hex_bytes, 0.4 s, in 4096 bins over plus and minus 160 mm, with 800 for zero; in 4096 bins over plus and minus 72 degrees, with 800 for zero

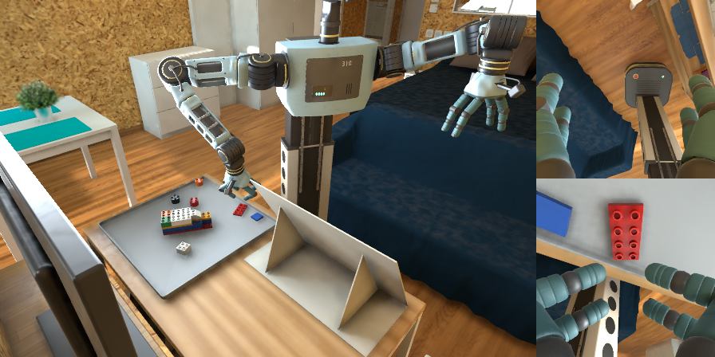R -105 682 1000, 8 96 26, -95 0 30, 29, tips 19 -23 109, 19 23 109, -19 23 109, -19 -23 109. L 513 341 798, 0 100 0, -97 0 -23, 112, tips 19 66 131, 19 -66 131, -19 -66 131, -19 66 131. Base. Camera 733, -1 52 85, 100 2 0

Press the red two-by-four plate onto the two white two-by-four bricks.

8798029A1800800800BD3800800800800800800800800800800800800800800800800800800000800800800800800800800800800800800800800800800
